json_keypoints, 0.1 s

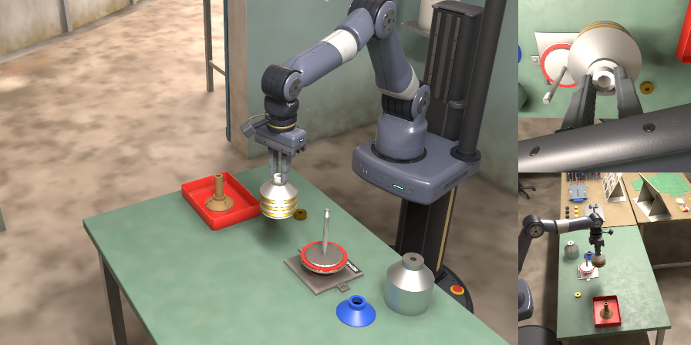R 619 43 244, 1 0 -100, 7 -100 0, 22. Camera 1508 890 990, -60 -61 -52, -72 70 0
{"arm": {"points": [618.1, 43.1, 364.1, 617.2, 64.1, 244.1, 620.3, 22.2, 244.1]}}

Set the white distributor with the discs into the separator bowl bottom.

{"arm": {"points": [600.2, 82.9, 395.5, 598.9, 93.1, 275.6, 601.9, 73.3, 275.5]}}
